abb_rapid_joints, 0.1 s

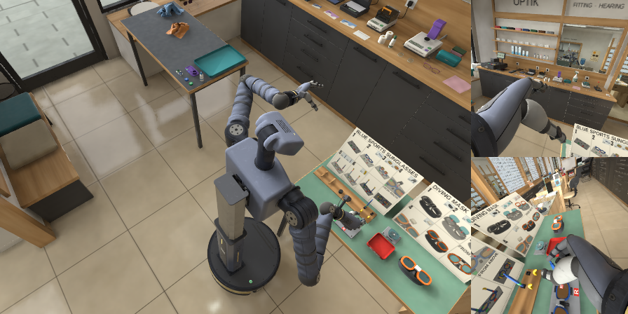R joints -13 34 -19 131 147 87 -39, 448 -342 994, 82 -1 -57, -2 -100 -2, 9, tips 15 30 125, 15 64 125, 6 44 74, -10 40 66, -21 39 60. L joints 94 49 -53 141 44 -105 120, 478 150 1403, 69 -44 -57, -70 -62 -36, 96, tips 15 12 123, 21 -106 124, 4 -106 125, -13 -107 122, -28 -104 102. Torso joints 812. Base. Camera -400 -448 2372, 32 46 -83, 83 -56 1
T_ROB_R: MoveAbsJ [-12.6,34.5,-18.6,130.8,147.3,87.1,-39.0], vmax, fine, tool0;
T_ROB_R: g_MoveTo 9.1;
T_ROB_R: Set_thumb [14.5,29.6,124.9];
T_ROB_R: Set_index [15.1,63.6,125.2];
T_ROB_R: Set_middle [6.5,43.8,74.3];
T_ROB_R: Set_ring [-9.8,40.4,66.1];
T_ROB_R: Set_little [-21.4,38.7,59.8];
T_ROB_L: MoveAbsJ [93.5,49.0,-52.6,140.5,43.8,-104.6,119.6], vmax, fine, tool0;
T_ROB_L: g_MoveTo 96.0;
T_ROB_L: Set_thumb [15.0,12.0,123.1];
T_ROB_L: Set_index [21.1,-105.6,124.2];
T_ROB_L: Set_middle [4.0,-106.2,125.3];
T_ROB_L: Set_ring [-12.6,-106.9,121.5];
T_ROB_L: Set_little [-28.2,-104.4,102.2];
Set_torso [812.3];
Set_base [0.0,0.0,0.0];

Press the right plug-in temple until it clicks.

T_ROB_R: MoveAbsJ [-12.8,34.3,-18.8,130.2,146.9,86.6,-38.5], vmax, fine, tool0;
T_ROB_R: Set_thumb [14.6,29.0,124.9];
T_ROB_R: Set_index [15.0,63.2,125.2];
T_ROB_R: Set_middle [6.4,43.3,73.9];
T_ROB_R: Set_ring [-9.8,40.5,66.2];
T_ROB_R: Set_little [-21.2,38.6,59.9];
T_ROB_L: MoveAbsJ [93.6,48.9,-52.6,140.5,43.8,-104.6,119.6], vmax, fine, tool0;
